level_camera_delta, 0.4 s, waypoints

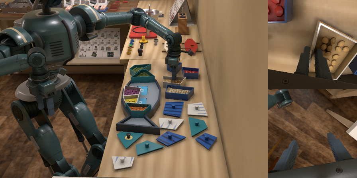R -358 665 1176, 0 100 0, 70 0 -71, 61. L 177 812 1725, 0 100 0, -21 0 -98, 12. Base. Camera 847, -2 45 89, 100 4 0

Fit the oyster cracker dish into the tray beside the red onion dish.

R500500500 L500500500500500500488 B500500500
